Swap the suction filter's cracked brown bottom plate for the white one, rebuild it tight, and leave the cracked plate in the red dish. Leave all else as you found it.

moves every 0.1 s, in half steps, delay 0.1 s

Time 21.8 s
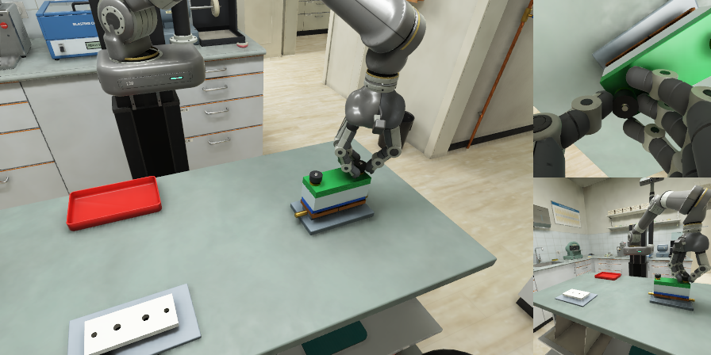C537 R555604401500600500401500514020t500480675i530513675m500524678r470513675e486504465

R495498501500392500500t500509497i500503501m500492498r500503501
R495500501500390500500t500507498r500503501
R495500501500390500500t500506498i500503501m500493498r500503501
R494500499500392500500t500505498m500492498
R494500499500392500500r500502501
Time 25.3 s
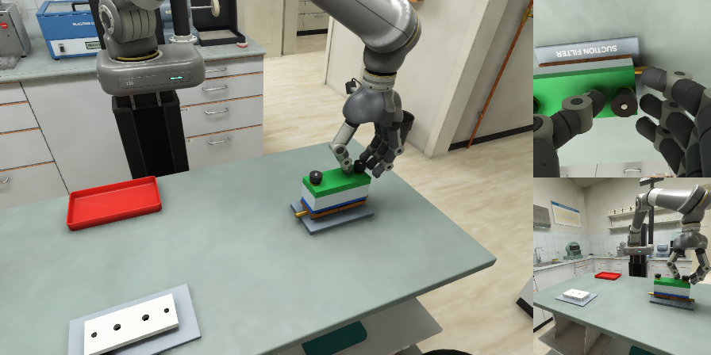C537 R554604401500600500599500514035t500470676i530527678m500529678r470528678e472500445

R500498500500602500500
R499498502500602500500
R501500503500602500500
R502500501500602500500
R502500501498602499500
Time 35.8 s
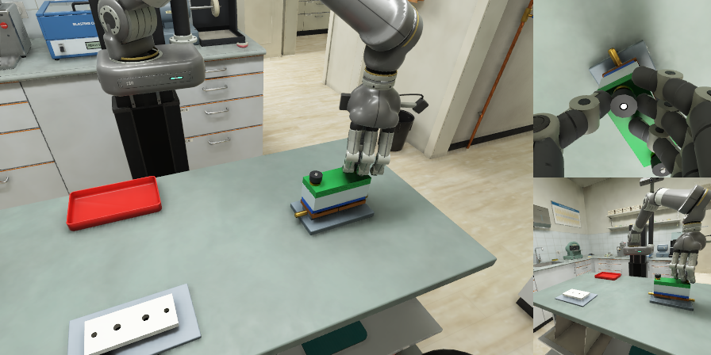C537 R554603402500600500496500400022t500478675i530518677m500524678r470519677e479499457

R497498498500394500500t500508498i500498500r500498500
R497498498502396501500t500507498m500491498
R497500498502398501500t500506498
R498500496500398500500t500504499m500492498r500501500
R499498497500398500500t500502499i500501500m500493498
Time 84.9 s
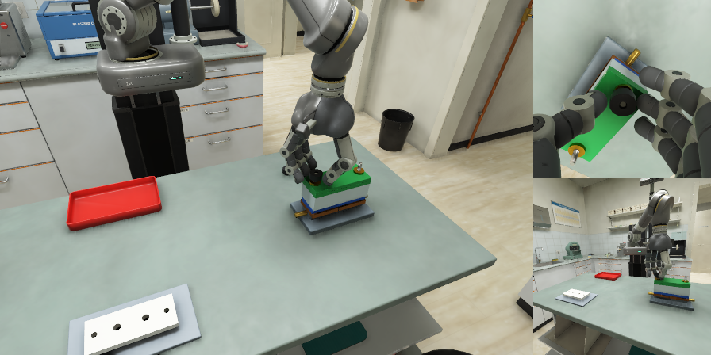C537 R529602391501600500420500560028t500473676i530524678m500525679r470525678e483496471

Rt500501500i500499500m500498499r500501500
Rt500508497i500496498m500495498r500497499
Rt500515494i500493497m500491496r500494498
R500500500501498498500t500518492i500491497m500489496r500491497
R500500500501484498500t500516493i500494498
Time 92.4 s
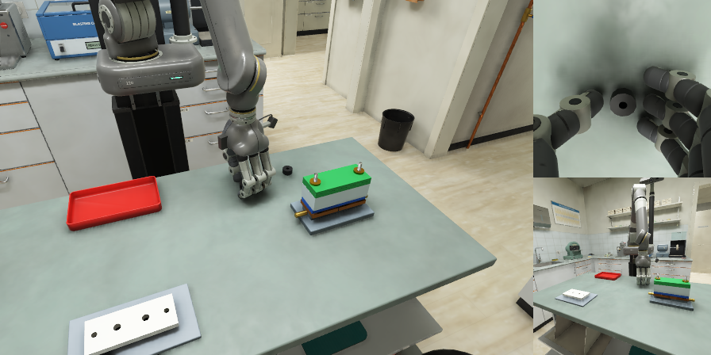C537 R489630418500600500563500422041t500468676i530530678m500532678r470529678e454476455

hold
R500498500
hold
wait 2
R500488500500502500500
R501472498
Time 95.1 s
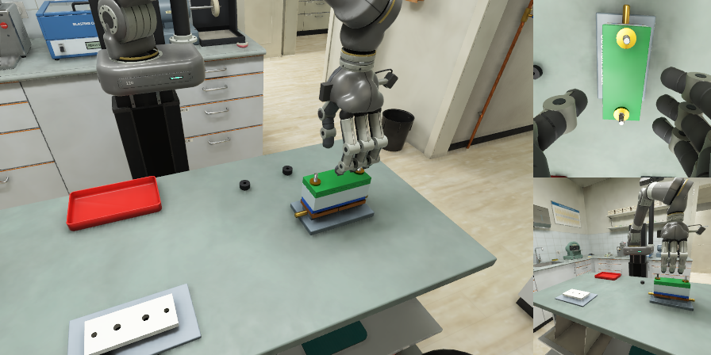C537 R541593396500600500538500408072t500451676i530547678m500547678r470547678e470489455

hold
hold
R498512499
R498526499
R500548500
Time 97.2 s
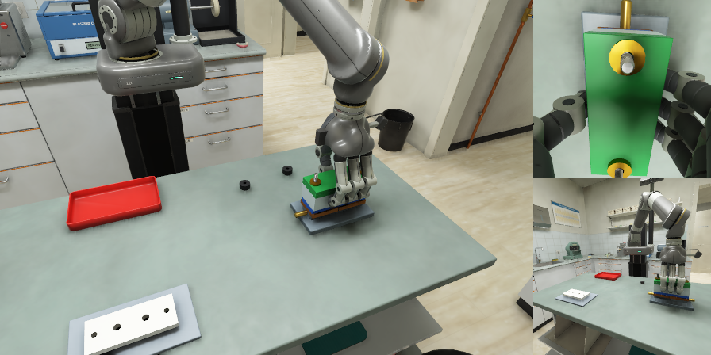C537 R541616396500600500538500408052t500462675i530537677m500537678r470537678e475498451

R500460500r500492499
R500452500t500514497
R500450500i500493499
R500448500t500513497m500493499
R500448500
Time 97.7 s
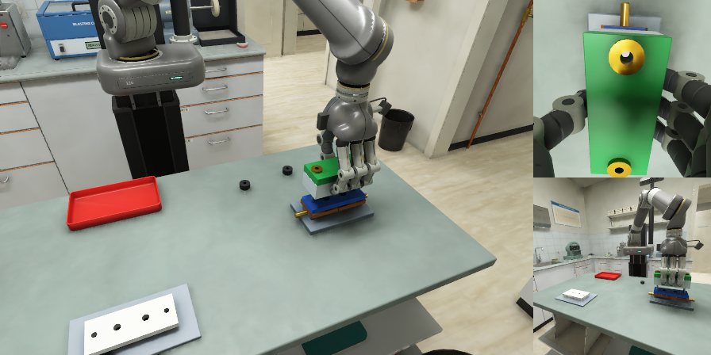C537 R541606396500600500538500408053t500461676i530538678m500538678r470537678e473493453

R500450500
R498450499r500493499
R492452498
R482460494t500512498
R472468488
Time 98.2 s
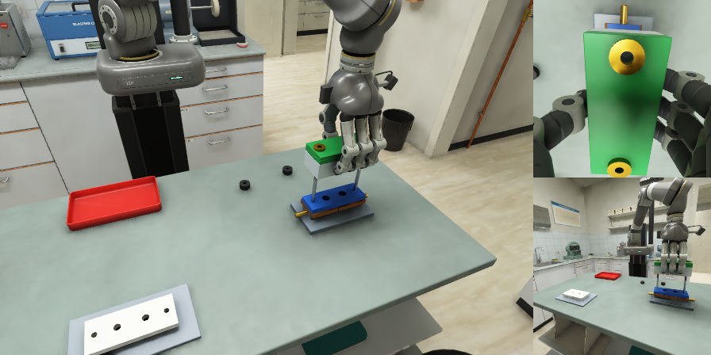C537 R541593396500600500538500408053t500461676i530538678m500538678r470538678e469488455

R456482484
R441490477
R430496473
R424496467
R421498468t500512498i500494499m500494499
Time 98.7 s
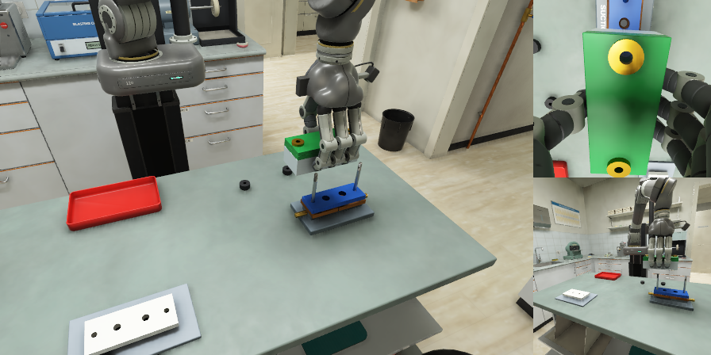C537 R528588391500600500538500408053t500461676i530538678m500537678r470537678e462482455

R421498468t500511498
R428504472r500494499
R438512475
R448526479
R453542482
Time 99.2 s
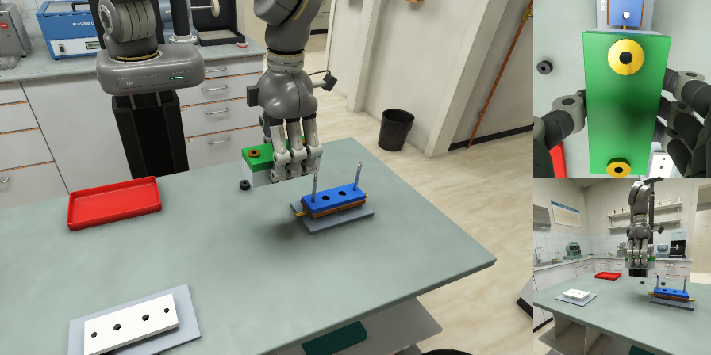C537 R507590382501600500538500408053t500461676i530538678m500537678r470537678e452477452

R461558484e506516482
R464568486
R469574489
R471574490
R477574491
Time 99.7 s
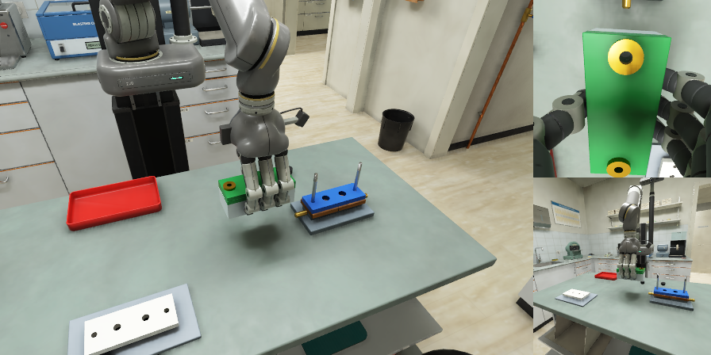C537 R497607378500600500538500408053t500461676i530538678m500537678r470537678e453481446

R485570494
R490558497
R494544499
R497530501
R500518500
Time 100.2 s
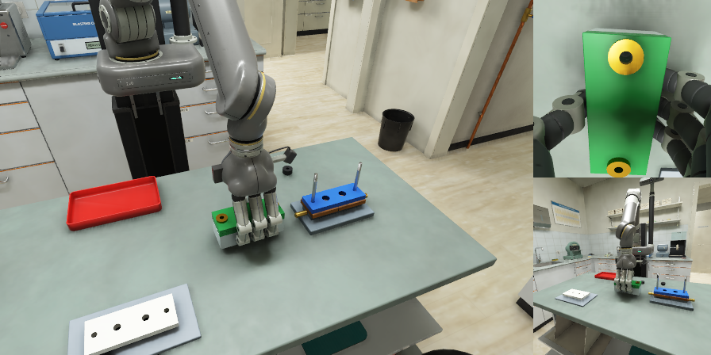C537 R493625376500600500538500408053t500461676i530538678m500537678r470537678e455489439

R500510500
R500508500t500508498i500496499m500496499r500496499
Rt500503500i500499500m500499500r500498500
Rt500499500i500501500m500501500r500501500
Rt500498500i500502500m500502500r500502500
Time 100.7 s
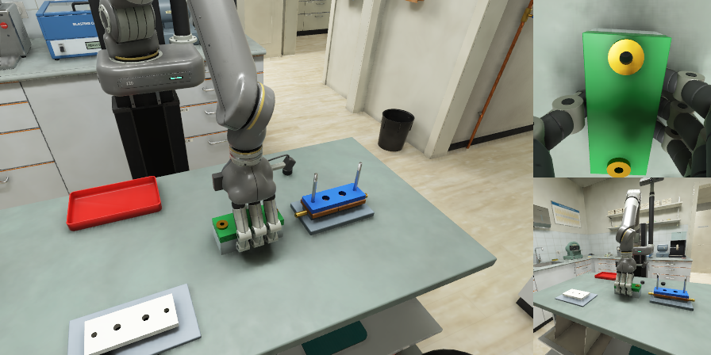C537 R493629376500600500538500408055t500460676i530538678m500538678r470538679e456491438

Rt500497500i500504500m500504500r500504500
Rt500496500i500505500m500505500r500505500
Rt500492500i500507500m500507500r500507500
hold
Rt500495500
hold
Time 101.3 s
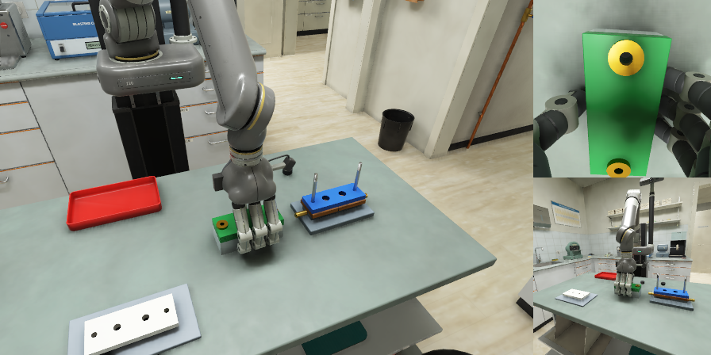C537 R493629376500600500538500408070t500452676i530546678m500545678r470545678e456491438

hold
hold
R500498500
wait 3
R499488502
R499472502
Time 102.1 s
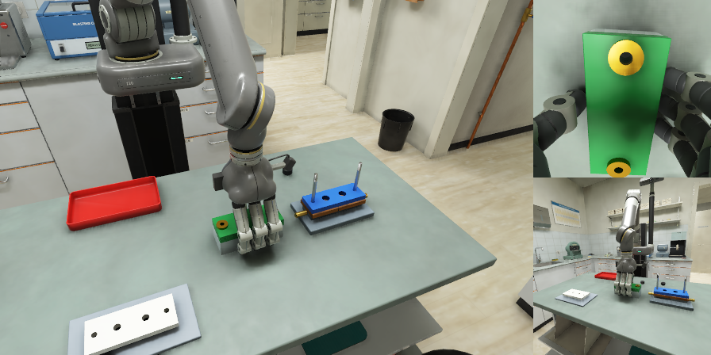C537 R493629376500600500538500408071t500451676i530546678m500546678r470546678e456491438

R500448500
R500428500
R510418503
R518418508t500499500i500501500m500501500r500501500
R536418514
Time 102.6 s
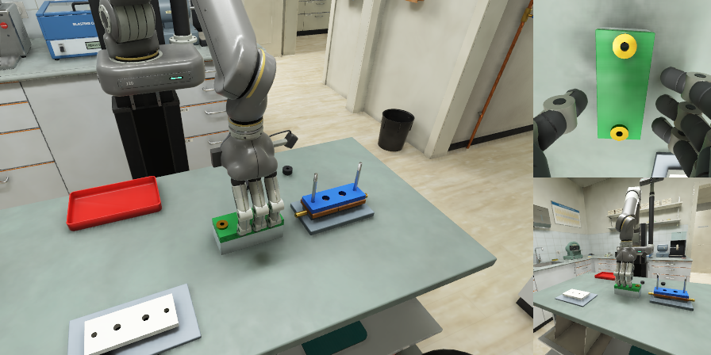C537 R494613377501600500538499408071t500451676i530546678m500546678r470546678e453483444

R551422520
R561436526500500500500i500501500m500501500
R569454529
R579474532498500499500
R588490535
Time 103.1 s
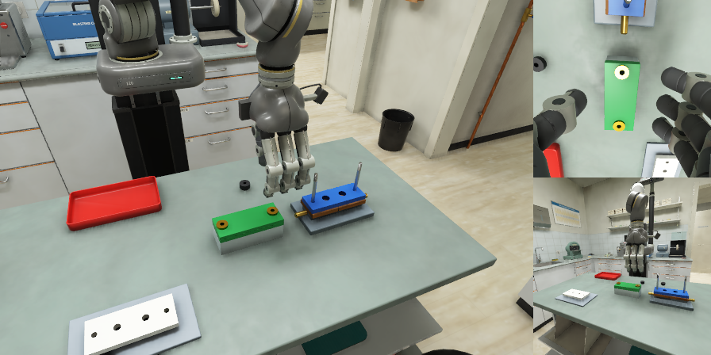C537 R508594383501600499538499408073t500451676i530547678m500547678r470547678e454478452

R593498538
R593502538
R580502533498500499500
R565500528
R546498520
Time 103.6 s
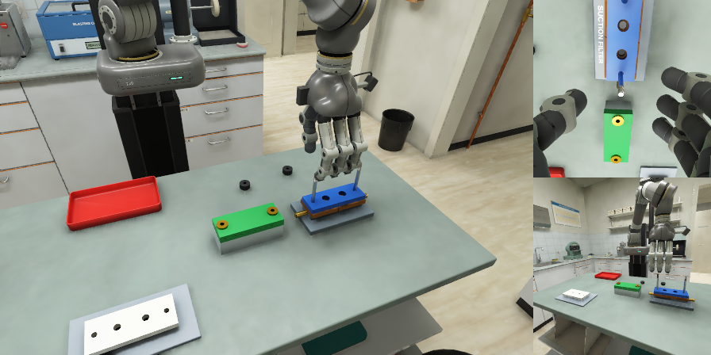C537 R532593392501600498538498408073t500451676i530547678m500547678r470547678e465484455

R532500512
R521500508
R513498505
R505500503
hold
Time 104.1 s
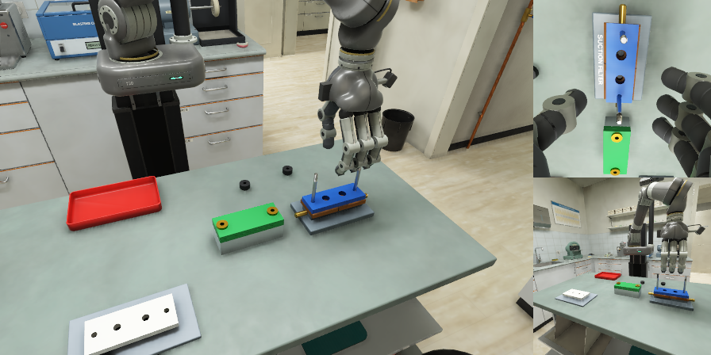C537 R541593396501600498538498408073t500451676i530547678m500547678r470547678e469488456

hold
hold
R500510500
R500524500
R498546499
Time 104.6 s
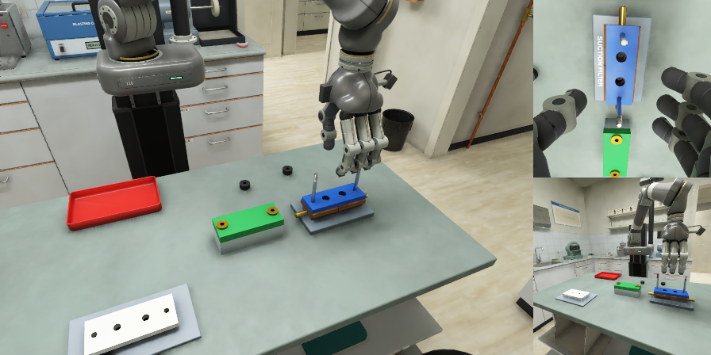C537 R541595396501600498538497408073t500451676i530547678m500547678r470547678e470488456

R498564499
R500578500
R500582500
R500574500
R500560500
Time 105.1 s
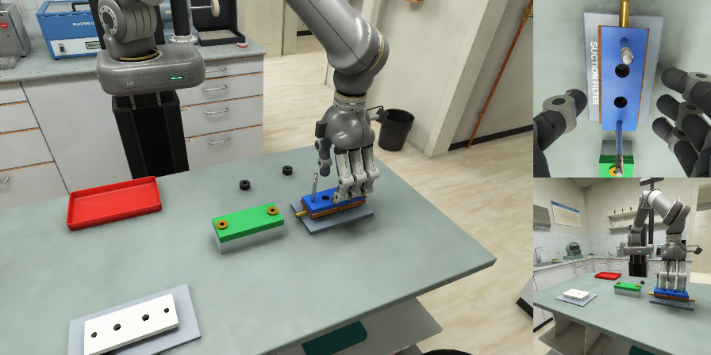C537 R541614396501600498538498408073t500451676i530547678m500547678r470547678e474495453

R500544500
R500530500t500504500i500496500m500496500r500496500
R500518500t500511500i500489500m500489500r500489500
R499512502t500509499i500496500m500496500r500496499
R499506502t500502500i500498500m500498500r500497500
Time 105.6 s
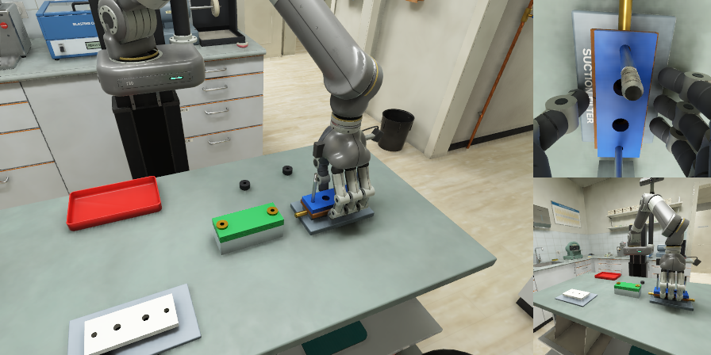C537 R541624396501600498538498408062t500456676i530542678m500542678r470541679e477501451

R500502500t500503500i500499500m500499500r500498500
Rt500514497i500492499m500491499r500491499
Rt500527492i500485497m500485497r500485497
Rt500529491i500484497m500484497r500484496
Rt500522494i500489498m500489498r500488497
Rt500519495r500488498
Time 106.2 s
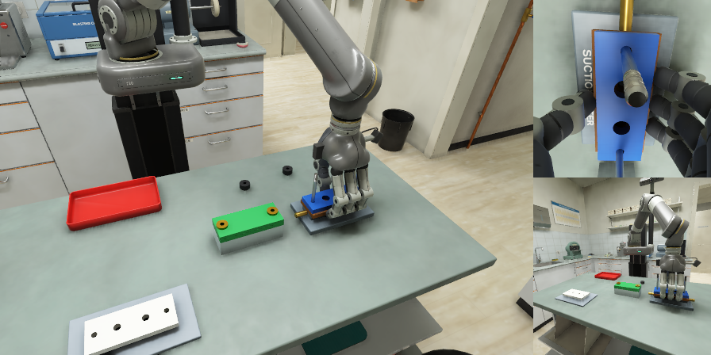C537 R541624396501600498538498408053t500462675i530538678m500538678r470538678e477501451

Rt500517496i500490498m500490498r500489498
Rt500516497i500491499m500491499
R498496499t500515497i500492499r500490499
Rm500492499
Rt500515497i500493499r500491499
Rt500514497m500493499r500492498
Rt500513497
R500492500i500494499
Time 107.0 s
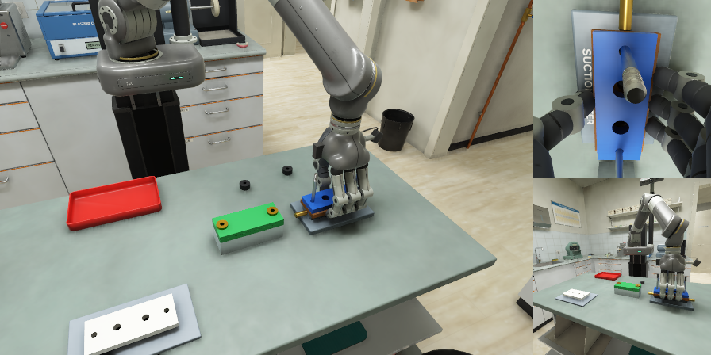C537 R541624396501600498538497408054t500461676i530538678m500538678r470538678e477501451

R500478500t500512498m500494499
R500460500r500493499
R498446499
R500436500
R500434500
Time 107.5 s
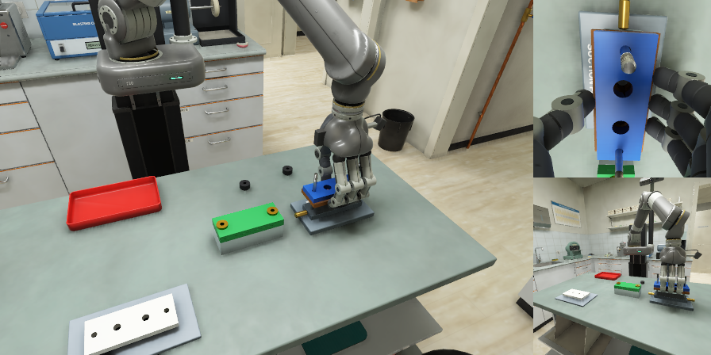C537 R541615396501600498538497408054t500460676i530538678m500538678r470538678e475497452

R500436500
R500436500
R496438500
R491438499
R475450499
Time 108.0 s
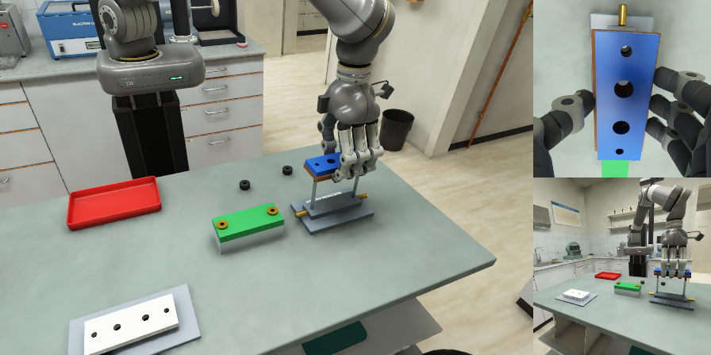C537 R541597396501600498538497408054t500460676i530538678m500538678r470538678e470489455

R455466502
R429482503
R407492504
R394498503500502500500
R390500503
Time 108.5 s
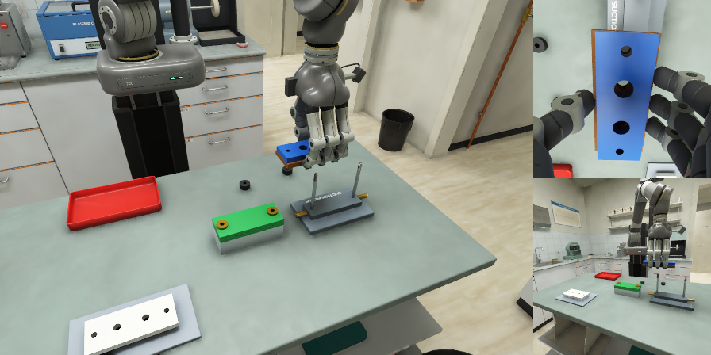C537 R523591397502600497538497408054t500460676i530538678m500538678r470538678e460478459

R390502503
R391508504
R392516502
R394522503
R394526503
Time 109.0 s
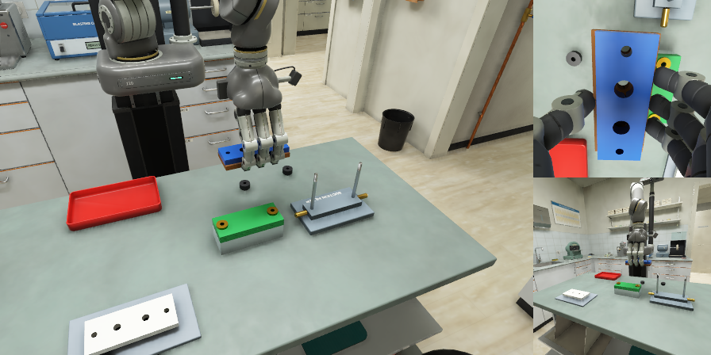C537 R492594397502600497537497407054t500460676i530538678m500538678r470538678e444467463

R394528503
R396528504
R396528504501502503500
R396528504
R395528501
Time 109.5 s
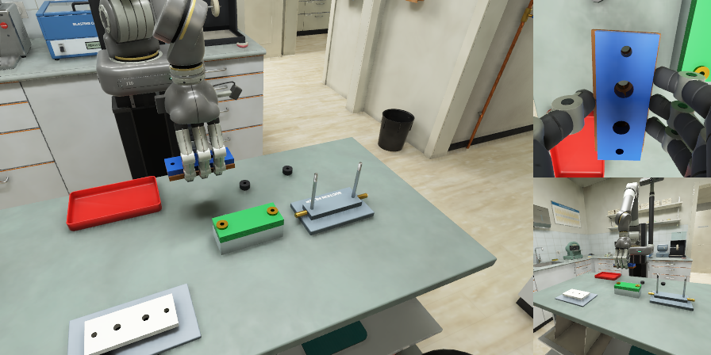C537 R463602399501600498537497407054t500460676i530538678m500538678r470538678e433463463

R395528501e475496495
R394528503
R396528504
R396528504
R401528503
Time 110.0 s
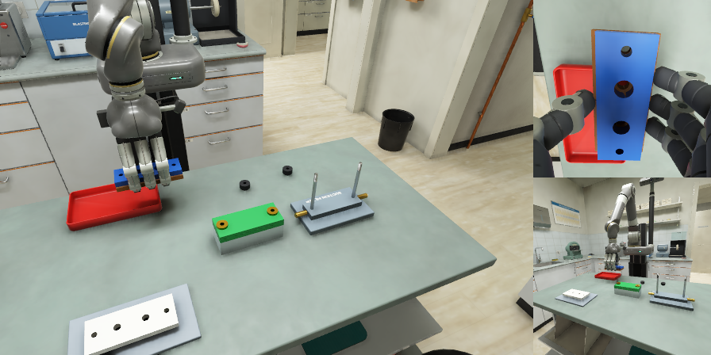C537 R434610399501600498537497407054t500460676i530538678m500538678r470538678e424462461

R411524502500502500500
R429518503
R450512503
R469508501
R481504501
